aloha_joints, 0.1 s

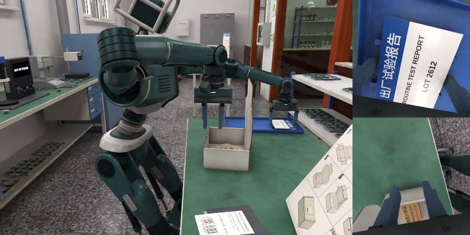R joints 131 57 -119 126 -69 83 -37, 353 -222 210, 0 0 -100, -99 -15 0, 36. L joints 85 39 -108 37 105 -74 -82, 588 445 21, 0 -1 -100, -98 -21 1, 110. Torso joints 360. Base. Camera 513 -998 478, -32 90 -30, 94 33 -2
[1.481, 0.685, -1.882, 0.648, 1.839, -1.300, -1.430, 1.00, 2.283, 0.987, -2.082, 2.194, -1.205, 1.442, -0.640, 0.32, 0.360, 0.000, 0.000, 0.000]

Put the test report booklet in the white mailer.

[1.480, 0.685, -1.881, 0.647, 1.839, -1.301, -1.430, 0.87, 2.283, 0.987, -2.082, 2.194, -1.205, 1.443, -0.640, 0.32, 0.359, 0.000, 0.000, 0.000]
